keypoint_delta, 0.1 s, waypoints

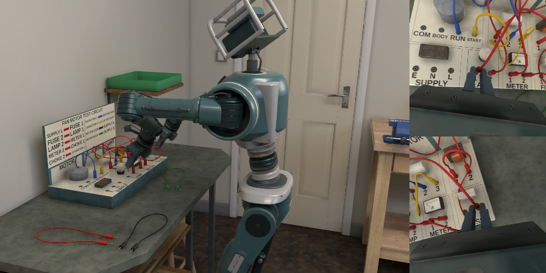R -212 589 1924, -51 83 23, 41 0 91, 11. L -300 587 1674, -52 81 27, 46 0 89, 11. Base. Camera 701, 0 27 96, 100 -1 0

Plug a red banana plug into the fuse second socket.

R500515500504501511495501490 L499516500497501489508501510 B500500500
